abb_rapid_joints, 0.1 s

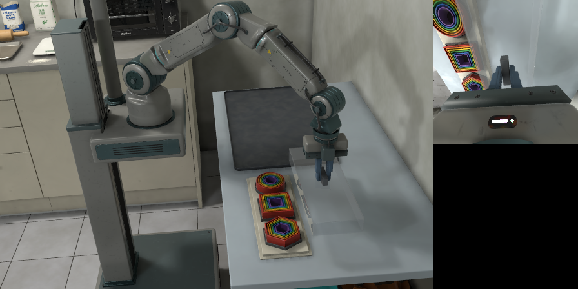R joints 30 52 -14 73 13 56 44, 556 -387 123, 0 -1 -100, 100 0 0, 16. Torso joints 551. Base. Camera 255 -1524 949, 1 85 -52, 100 -5 -6
MoveAbsJ [29.7,51.6,-14.3,73.5,13.1,56.4,44.2], vmax, fine, tool0;
g_MoveTo 15.7;
Set_torso [551.1];
Set_base [0.0,0.0,0.0];

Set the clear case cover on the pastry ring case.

MoveAbsJ [31.4,46.2,-14.5,84.3,12.9,51.3,40.5], vmax, fine, tool0;
g_MoveTo 9.7;
